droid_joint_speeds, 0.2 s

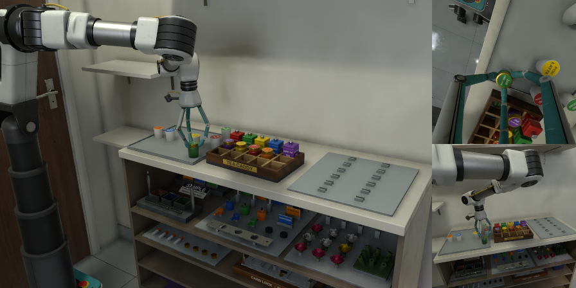R joints 82 76 -107 123 74 -71 60, 429 -384 60, 0 0 -100, 99 -17 0, 34, tips 0 -23 199, 21 12 199, -21 12 199. Torso joints 499. Base. Camera -708 -1269 604, 77 53 -36, 55 -83 -4

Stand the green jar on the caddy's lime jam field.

[0.04, 0.04, 0.04, 0.05, 0.04, -0.07, 0.00, 0.89, 0.000, 0.009, -0.002, -0.012, -0.006, -0.007, 0.008, -0.006, -0.002, 0.000, 0.000, 0.000, 0.00]
